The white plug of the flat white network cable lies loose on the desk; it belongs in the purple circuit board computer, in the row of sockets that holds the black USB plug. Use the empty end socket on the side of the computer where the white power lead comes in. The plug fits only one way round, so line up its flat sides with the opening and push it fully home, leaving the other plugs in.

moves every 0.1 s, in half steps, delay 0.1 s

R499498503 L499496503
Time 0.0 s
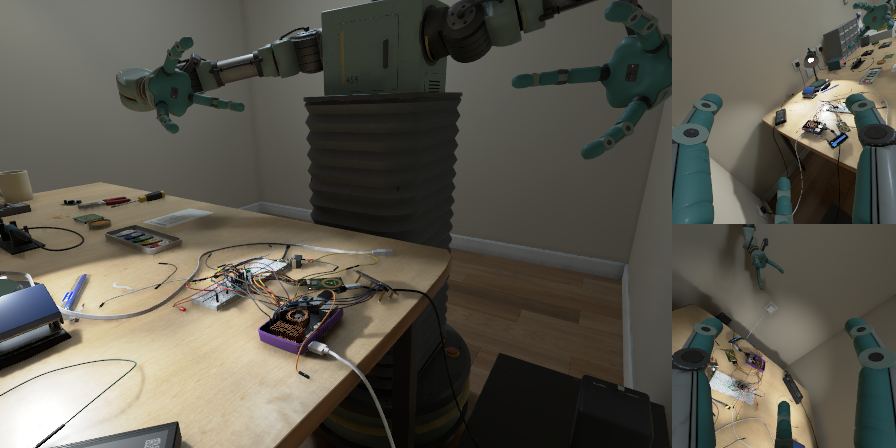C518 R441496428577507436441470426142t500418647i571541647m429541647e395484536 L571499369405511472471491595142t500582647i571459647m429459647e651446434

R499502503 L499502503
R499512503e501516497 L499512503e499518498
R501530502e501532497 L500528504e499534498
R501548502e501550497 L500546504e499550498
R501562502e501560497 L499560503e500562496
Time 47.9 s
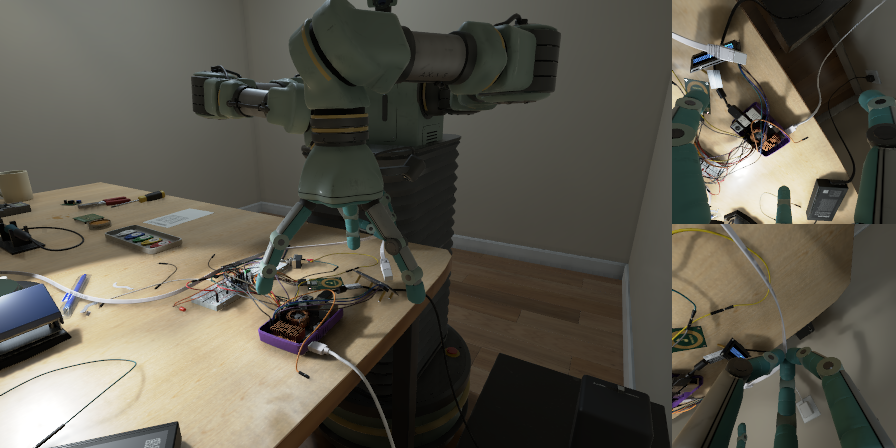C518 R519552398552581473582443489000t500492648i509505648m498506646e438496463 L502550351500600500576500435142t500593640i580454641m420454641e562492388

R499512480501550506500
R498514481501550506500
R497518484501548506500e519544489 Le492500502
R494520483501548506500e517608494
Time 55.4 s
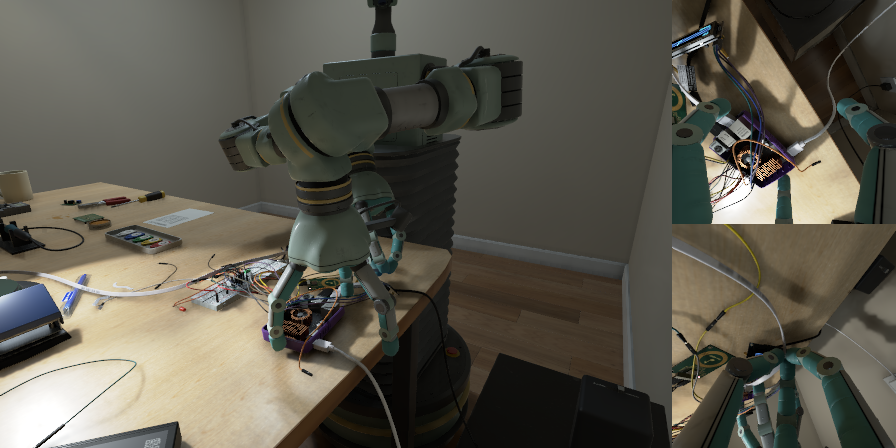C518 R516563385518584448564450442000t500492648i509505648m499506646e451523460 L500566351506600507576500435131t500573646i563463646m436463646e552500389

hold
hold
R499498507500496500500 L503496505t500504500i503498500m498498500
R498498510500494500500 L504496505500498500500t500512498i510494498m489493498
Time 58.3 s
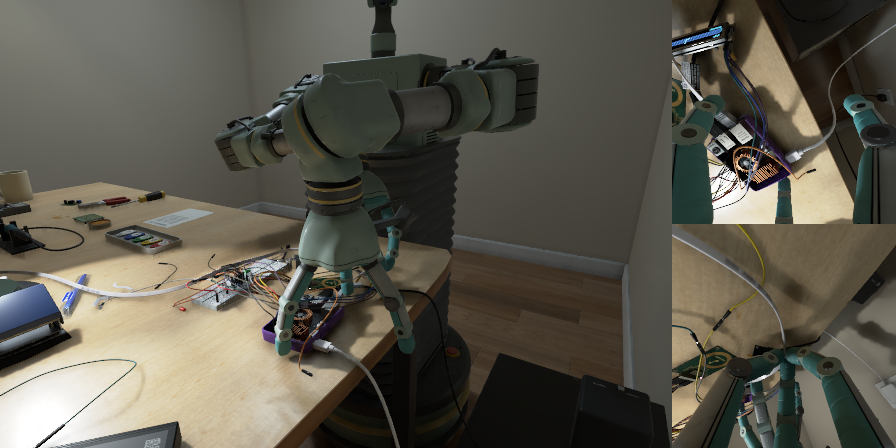C518 R516563388522584451568450445000t500492648i509505648m499506646e449523461 L502567352504600507583500444142t500580647i569460647m430460646e557501388

hold
hold
R503496505499500503500 L503496501498504501500t500502500i502499500m499499500
R504496509497500504500 L504496500498510501500t500503499i503498499m497498499
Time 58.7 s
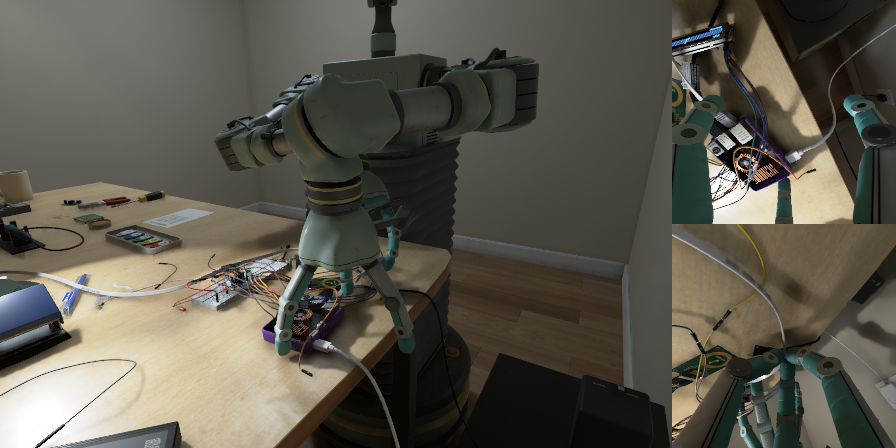C518 R516563388522584451568450445000t500492648i509505648m499506646e449523461 L502566352504600507583500444142t500581646i570460646m430460646e557501388

L504496500498512501500t500504499i503498499m497498499
R503498507497500504500 L504498500498512501500i502499499
R499500503497500504500 L501500502498510501500
R498500501497500504500
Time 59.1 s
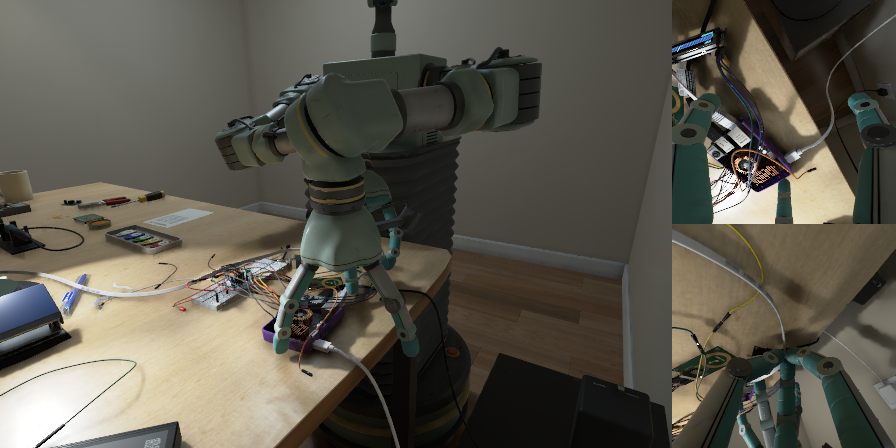C518 R516563388521584450569451446000t500492648i509505648m499506646e449523461 L502566351504600506579500439142t500585645i573458645m427458645e558500388

R498500501 L497498504500502500500m499499500
R498498501 L498496505500498500500
R498498501
L498496505500496500500
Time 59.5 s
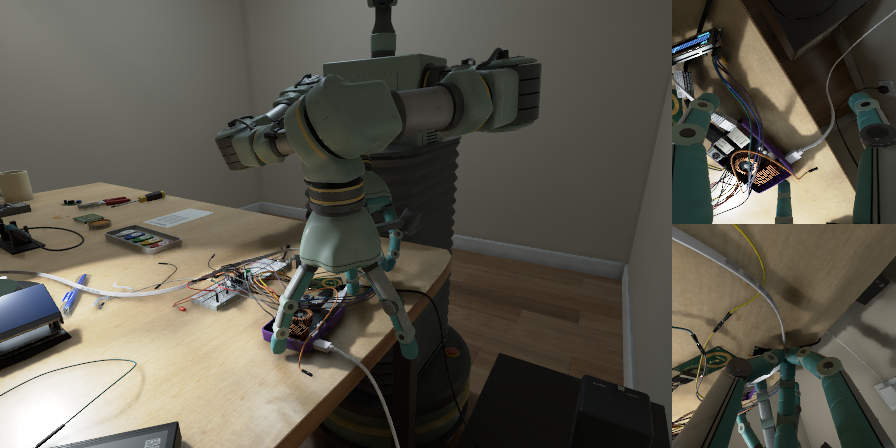C518 R516563388520584449569451447000t500492648i509505648m499506646e449523461 L502567351504600505578500438142t500585645i573458645m426458645e558501388

hold
hold
hold
hold
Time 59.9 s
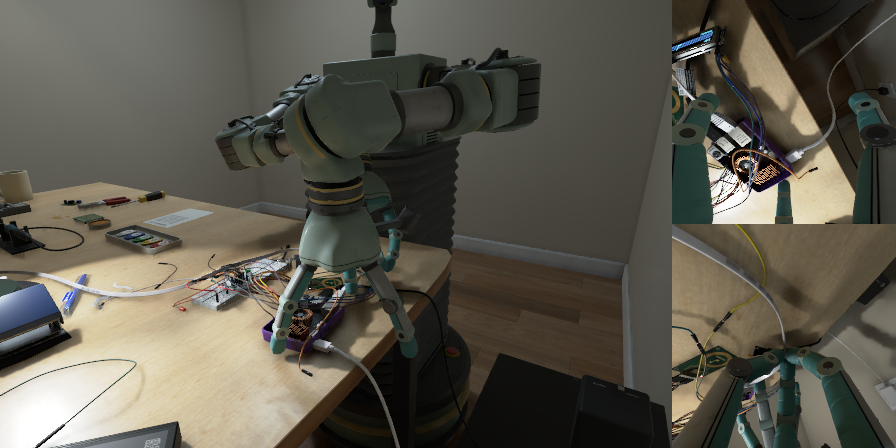C518 R516563388520584449569451447000t500492648i509505648m499506646e449523461 L502567352504600506579500439142t500585645i573458645m426457645e557501388

hold
R496496506500494500500 L502496504
R494496510500488500500 L503496505500498500500
R488496512500480500500 L503496505500496500500
R486498513500476500500 L503498505
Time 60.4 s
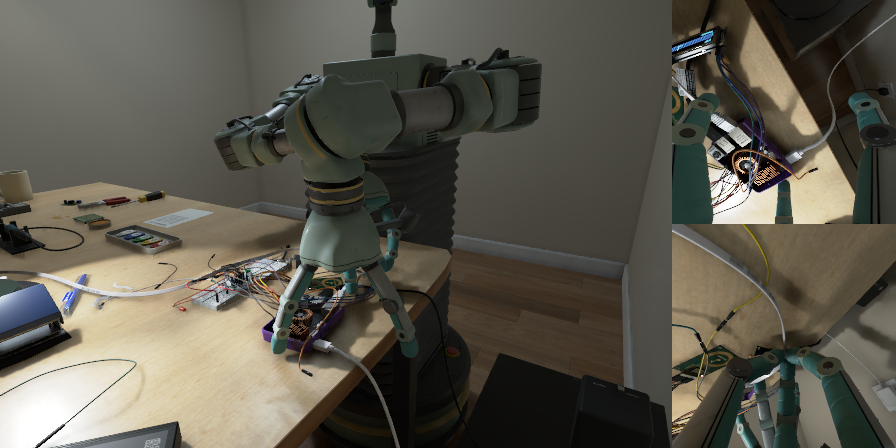C518 R515563389522584450572452450000t500492648i509505648m499506646e448523461 L502567352504600506580500440142t500585645i573458645m426457645e558501388

R485498514500474500500 L503498505500496500500
R485498514497476499500 L503498505500496500500
R488498512497480499500
R491498509500486500500
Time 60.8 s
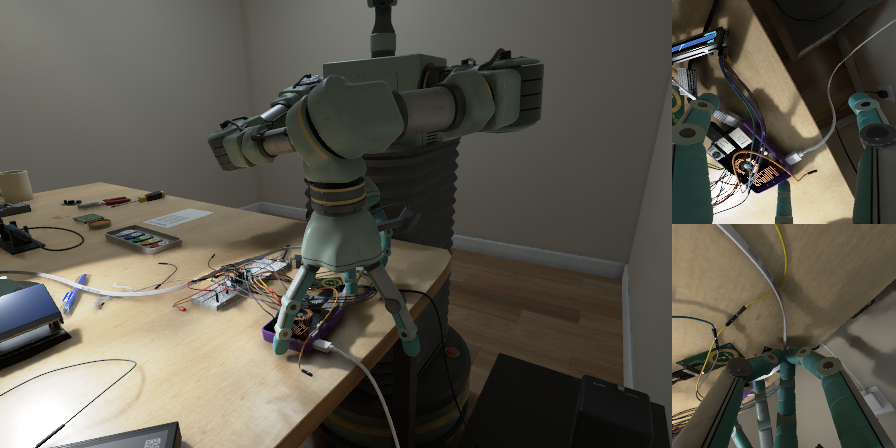C518 R513563391528584453578451460000t500492648i509505648m499506646e443524464 L502567352504600506581500441142t500585645i573458645m426457645e558501388

R495498504500492500500
hold
hold
hold
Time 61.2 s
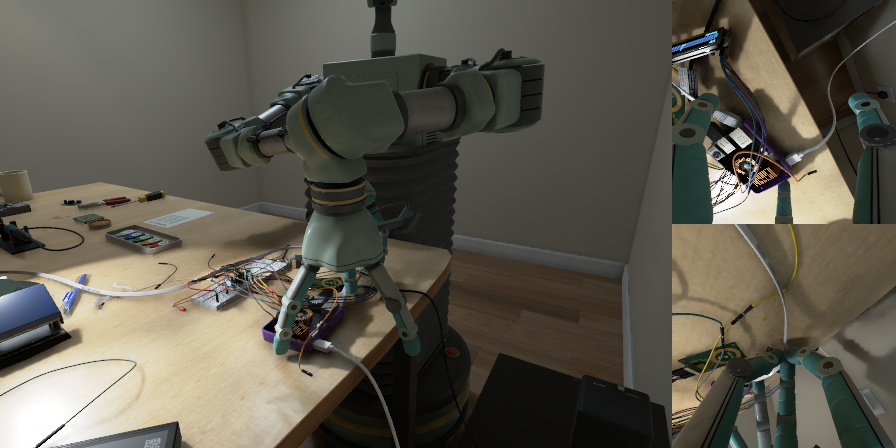C518 R512564391530584454579451463000t500492648i509505648m499506646e443524464 L502567352504600506581500442142t500585645i573458645m426457645e559501388

hold
hold
hold
R500498504498500501500 L502496504
R500498504495500503500
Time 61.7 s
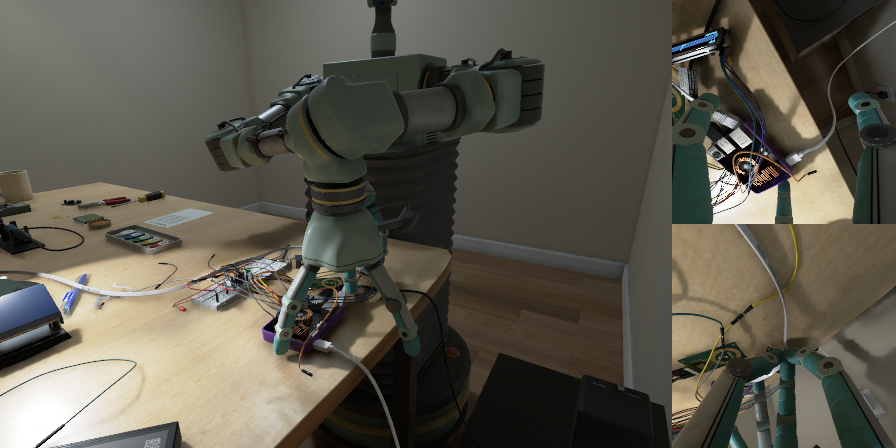C518 R512564391530584454579451463000t500492648i509505648m499506646e443524464 L502567352504600506581500442142t500585645i573458645m426457645e559501388

R501500506491500504500 L500494504501498497500
R500500504489500505500
R499500503489500505500
L499496503502500499500
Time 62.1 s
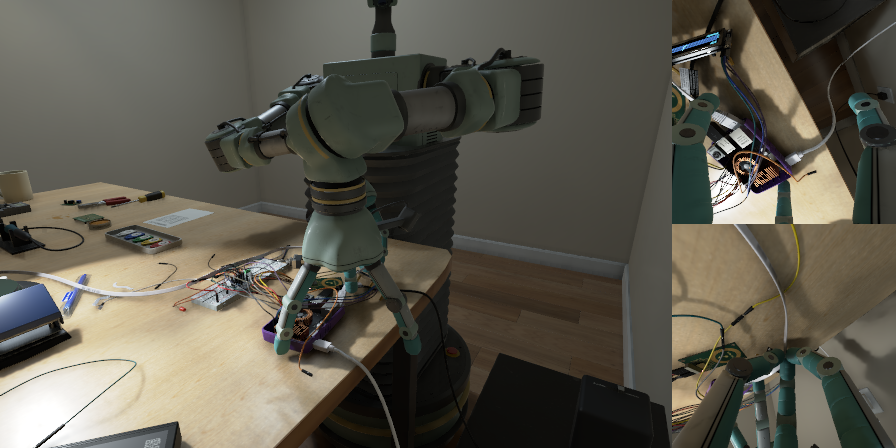C518 R513564391529583451580451465000t500492648i509505648m499506646e442524465 L502567352505600506582500442142t500585645i573458645m426457645e558501388

hold
hold
hold
hold
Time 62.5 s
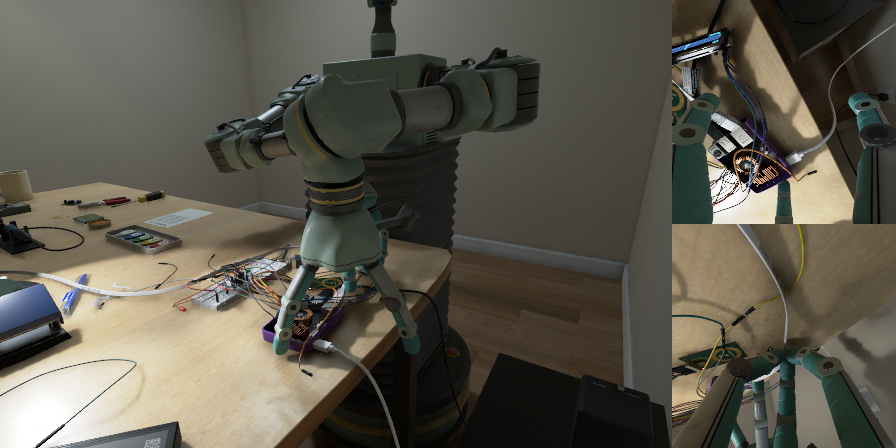C518 R512564391527581449581452466000t500492648i509505648m499506646e442525465 L502567352505600507582500442142t500585645i573458645m426457645e557501388

R499496503502500499500 L502498504498500501500
R499496503504500498500
R498496501 L501498502498502501500
hold
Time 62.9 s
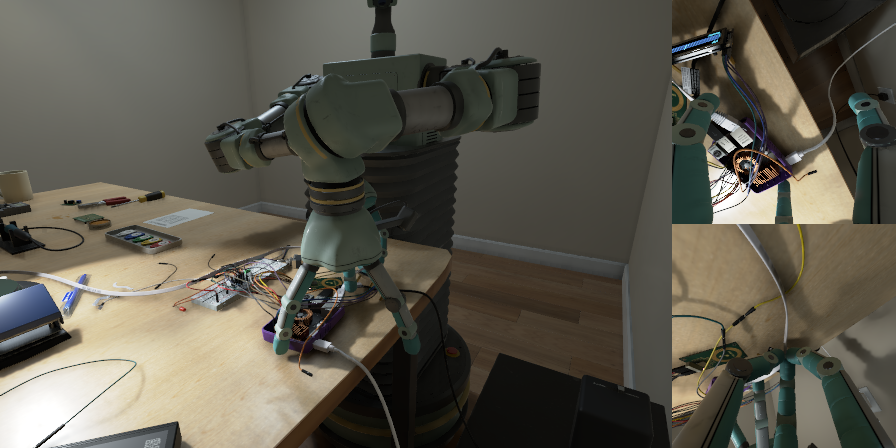C518 R512564391528582450580452466000t500492648i509505648m499506646e442524465 L502567352505600507581500442142t500585645i573458645m426457645e558501388

R500496500502500499500
R500496500
L501496502
R499498503
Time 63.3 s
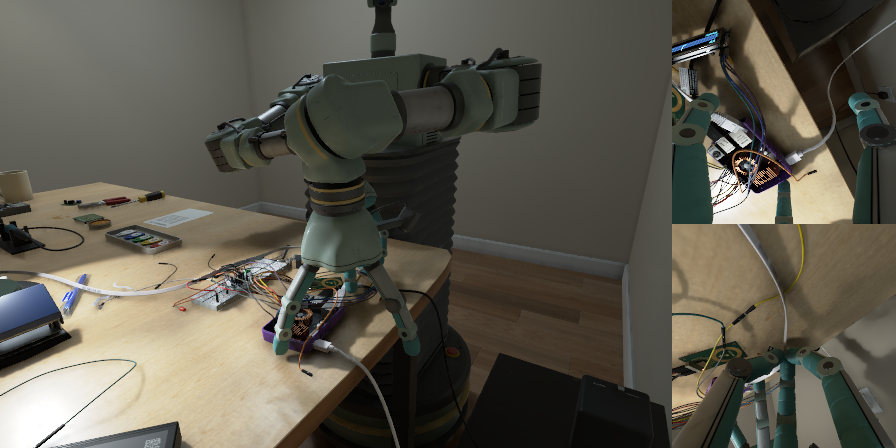C518 R512564391528582451580452465000t500492648i509505648m499506646e442524465 L502567352504600507581500441142t500585645i573458645m426457645e558501388

R499498503
hold
hold
R499496503502500499500
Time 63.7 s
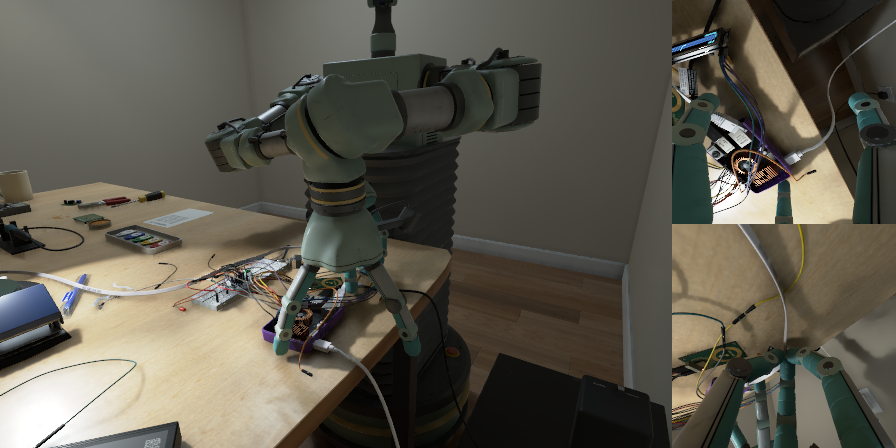C518 R512564391528582451580452465000t500492648i509505648m499506646e442524465 L502567352504600507581500441142t500585645i573458645m426457645e558501388

R499494503505500497500 L499498503498498501500
R499494503507500497500
R501494502507500497500
hold
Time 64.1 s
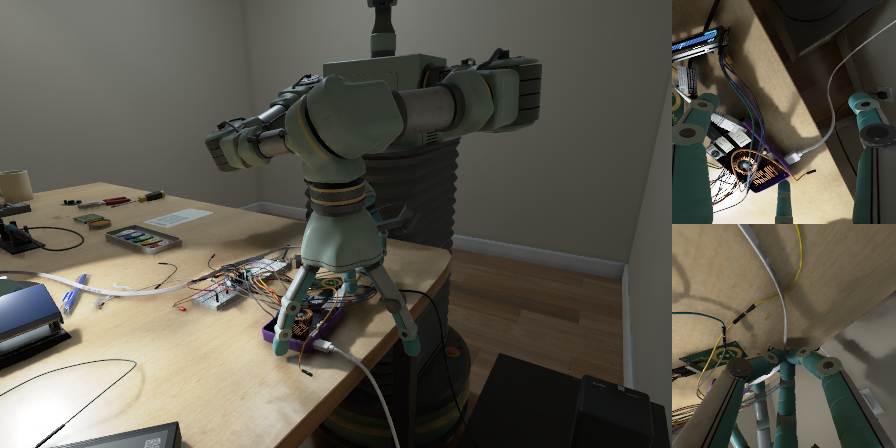C518 R512564391529583453580452464000t500492648i509505648m499506646e442524464 L502567352504600506581500442142t500585645i573458645m426457645e558501388

hold
R499496503 L500496504
hold
hold
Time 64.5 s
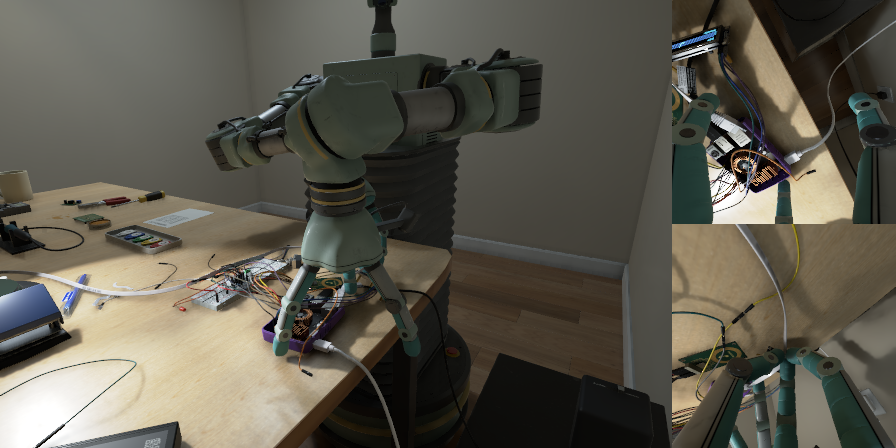C518 R512563391530584454579452463000t500492648i509505648m499506646e443523464 L502567352504600506581500442142t500585645i573458645m426457645e558501388

R499498503498500501500 L502496504
R502498504495500503500 L504496505
R503500505
R503500505495500503500
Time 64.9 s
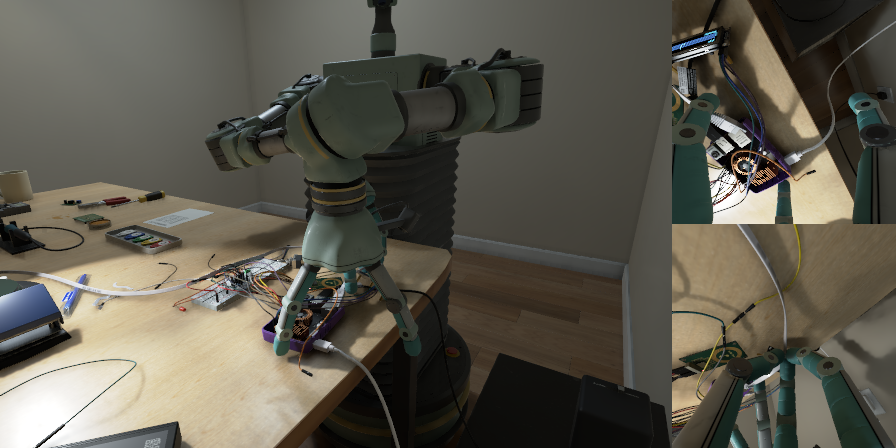C518 R512564391529583453580452464000t500492648i509505648m499506646e443523464 L503567352504600506582500442142t500585645i573458645m426457645e558501388

L500496504
hold
R499498503498500501500 L498496505
L497496504
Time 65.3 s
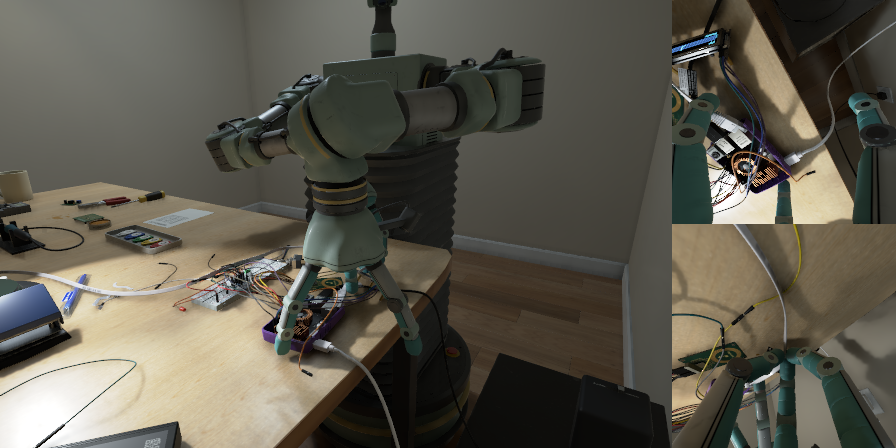C518 R512564391529583452580452464000t500492648i509505648m499506646e443524464 L503567352504600506581500442142t500585645i573458645m426457645e559501388

hold
R498496501
hold
hold
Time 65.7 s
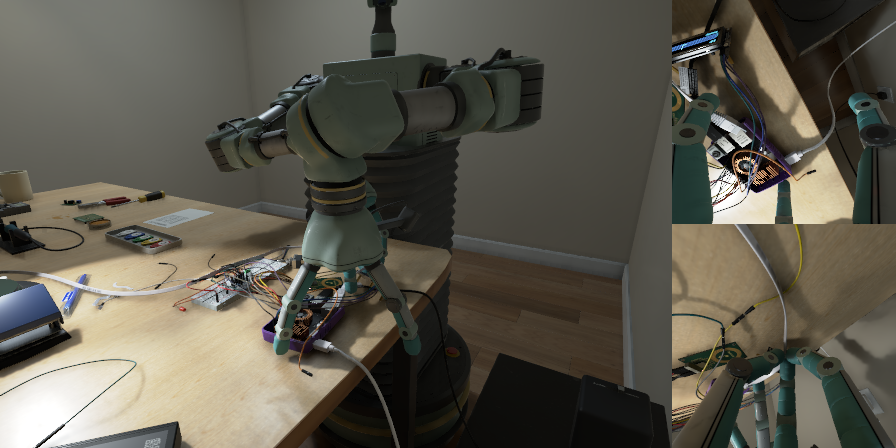C518 R512564391528583452580452464000t500492648i509505648m499506646e443524464 L502567352504600506581500442142t500585645i573458645m426457645e558501388

hold
hold
hold
R500498504
R500496504502500499500 L500498504
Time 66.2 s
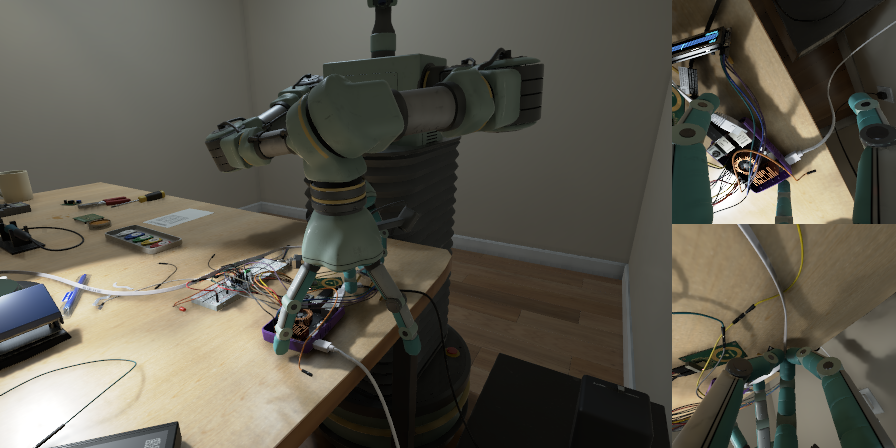C518 R512564391528583452580452464000t500492648i509505648m499506646e442524464 L502567352504600506581500442142t500585645i573458645m426457645e558501388

R500496504505500496500 L501498506
R500494504506500495500 L501498506498500501500
R501496502506500495500
R499496503505500497500
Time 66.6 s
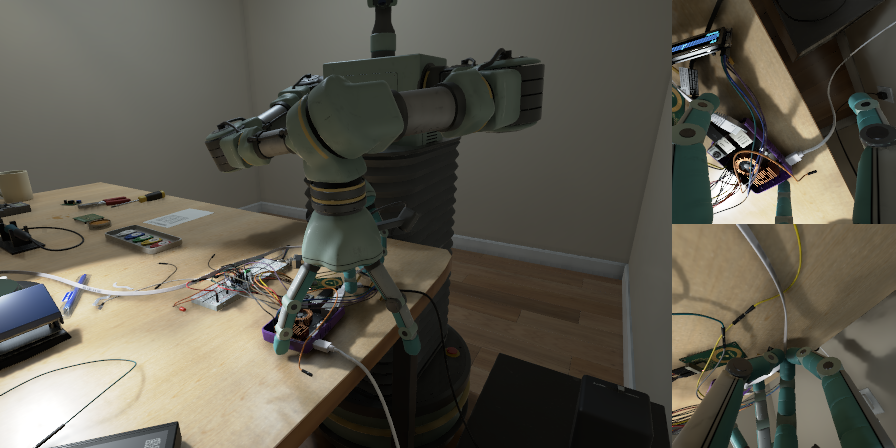C518 R512564391530583453579451464000t500492648i509505648m499506646e442524464 L502567352504600506581500442142t500585645i573458645m426457645e559501388

L501498502
R499496503
hold
R500496500 L499496503
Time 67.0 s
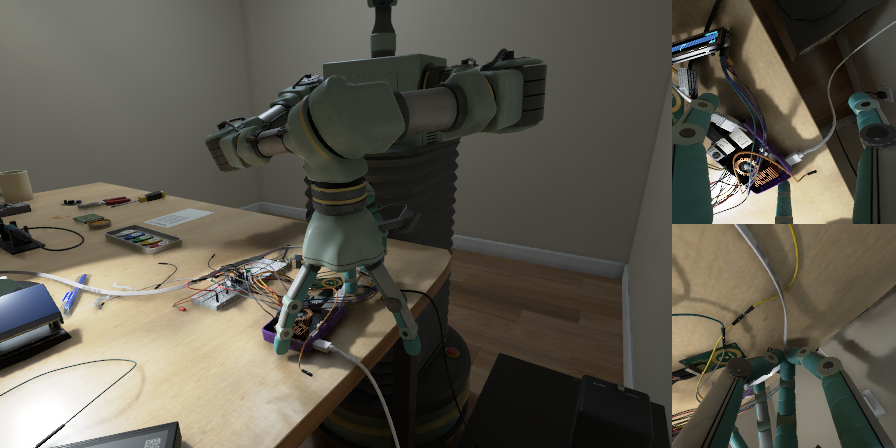C518 R512564391531584455579451462000t500492648i509505648m499506646e443524464 L503567352504600505581500442142t500585645i573458645m426457645e559501388

L499496503
hold
hold
hold
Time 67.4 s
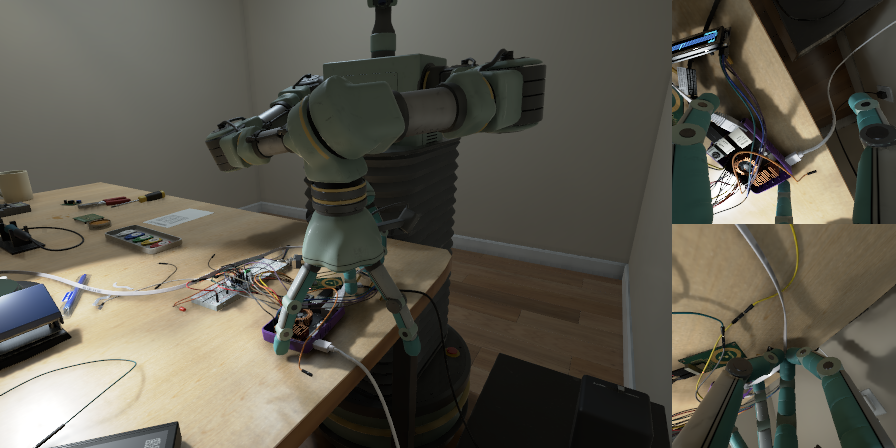C518 R512563391531584455579451462000t500492648i509505648m499506646e443523464 L502567352504600505581500442142t500585645i573458645m426457645e559501388

Lt500498501i499501501m502501501
hold
Lt500497501i498501501m503502501
Lt500495502i495503502m507504503
Lt500497500i497502500m503501500
Lt500497501i495503502m504502502
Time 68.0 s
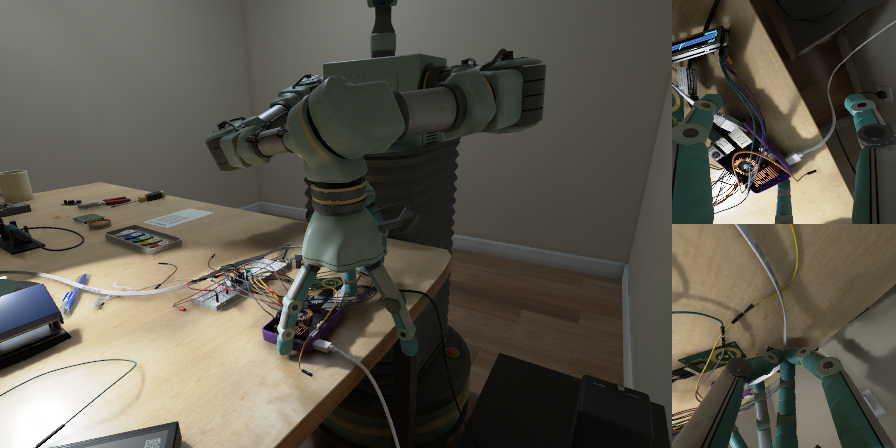C518 R512563391531584455579451462000t500492648i509505648m499506646e443523464 L502567352504600505581500442142t500581647i570460647m431460647e559501388

L500496504t500497501i495503502m505503502
Lt500500499i501499500m499500500
Lt500501499m499499499
Lm498498498
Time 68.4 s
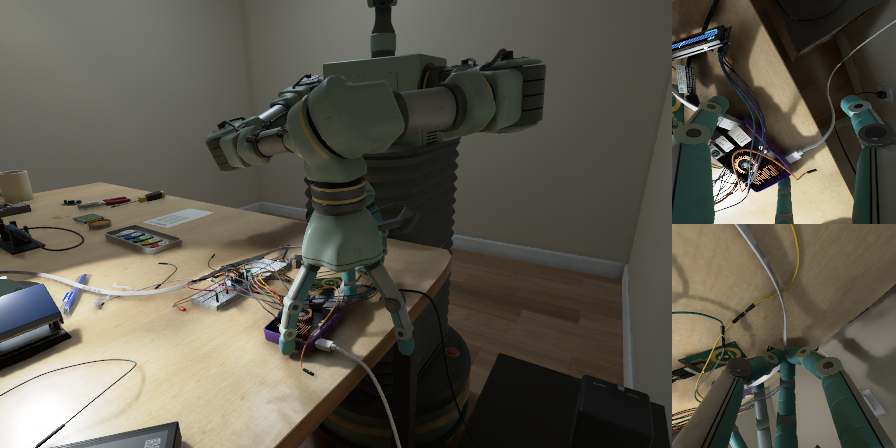C518 R512563391531584455579451462000t500492648i509505648m499506646e443523464 L502567352504600505582500442140t500578647i567461648m432461648e559501388

Lm499499499
hold
hold
hold
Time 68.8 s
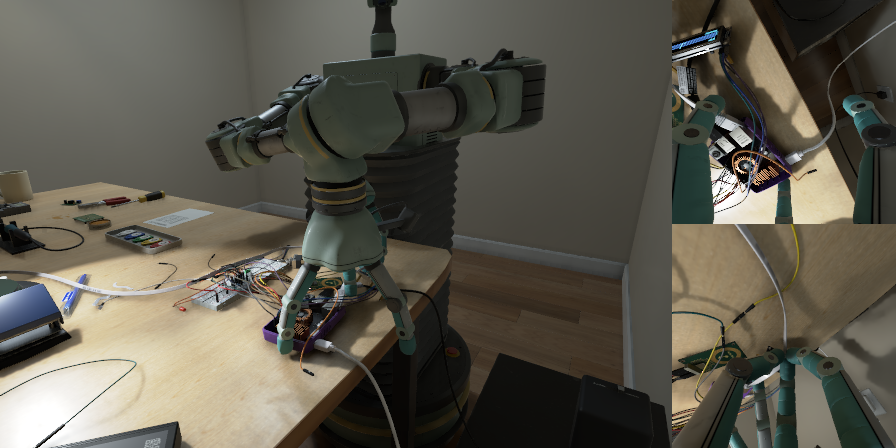C518 R512563391531584455579451462000t500492648i509505648m499506646e443523464 L502567352504600505581500442142t500580647i569460647m430460646e559501388

hold
hold
Lt500505499i504498498m497498499
hold
L500496504500498500500
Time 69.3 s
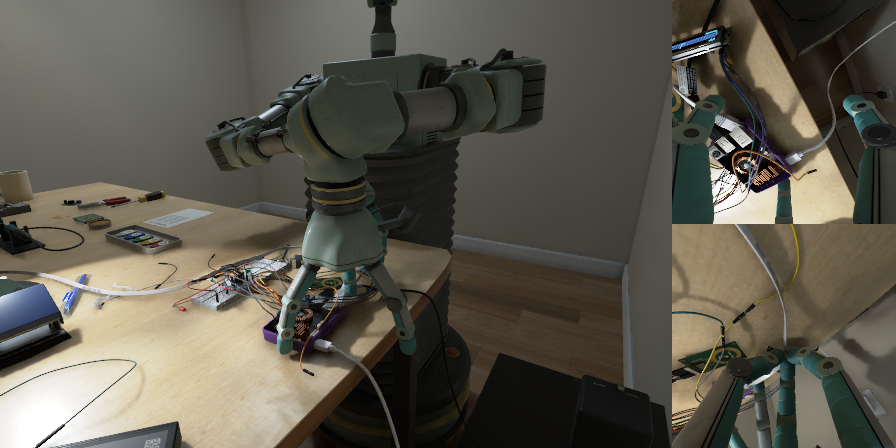C518 R512563391531584455579451462000t500492648i509505648m499506646e443523464 L502567352504600505581500442142t500581646i570460647m430460646e559501388

L500496504500496500500
hold
hold
hold
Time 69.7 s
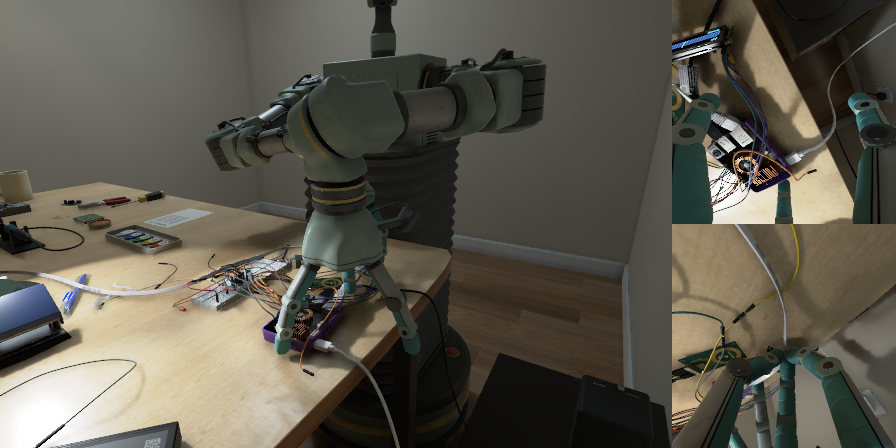C518 R512563391531584455579451462000t500492648i509505648m499506646e443523464 L502567352504600506582500443142t500585645i573458645m427458646e559501388

Lt500498501i499500501m501500501
hold
L500496504t500497501i498501501m502501501
Lt500494502i496502502m505503502
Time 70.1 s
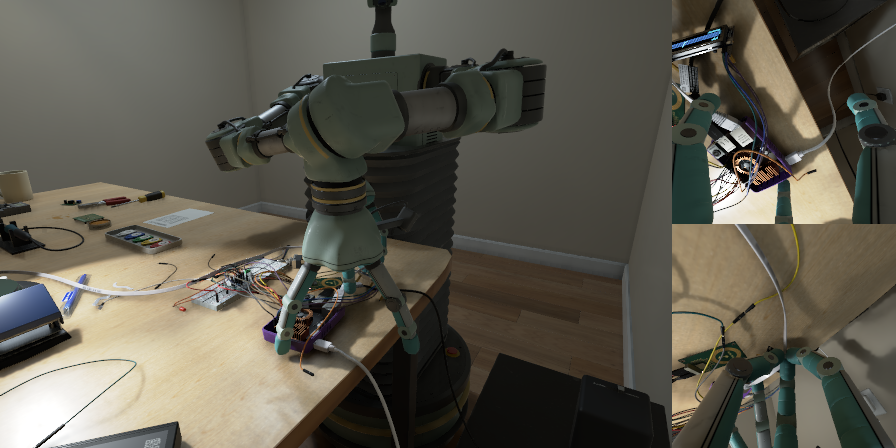C518 R512563391531584455579451462000t500492648i509505648m499506646e443523464 L502567352503600506582500443142t500583646i573458646m428458646e559501388

Lt500497500i497502500m503502500
L499496503t500497501i496502502m504503502
Lt500497501i495503502m506503502
Lt500496501i494503502m507504502
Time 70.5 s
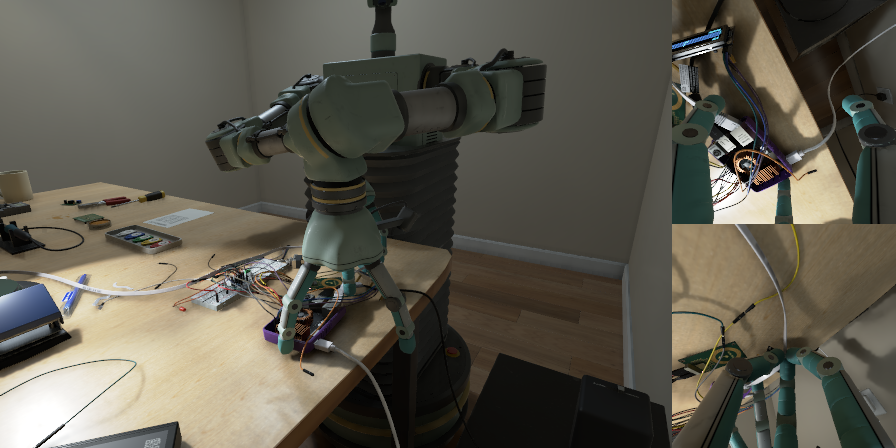C518 R512563391531584455579451462000t500492648i509505648m499506646e443523464 L502567352504600506583500444142t500579647i569460647m431460647e559501388

hold
Lm504502501
Lt500504498i505497498m495497498
Lm494496498
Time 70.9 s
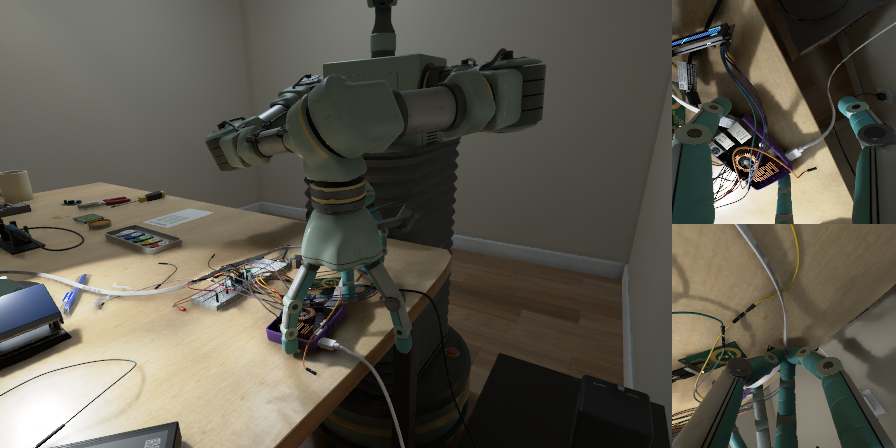C518 R512563391531584455579451462000t500492648i509505648m499506645e443523464 L502567352503600506583500444132t500575648i563463649m436464648e559501388

Lm494496497
Lm498498499
hold
Lm501500500
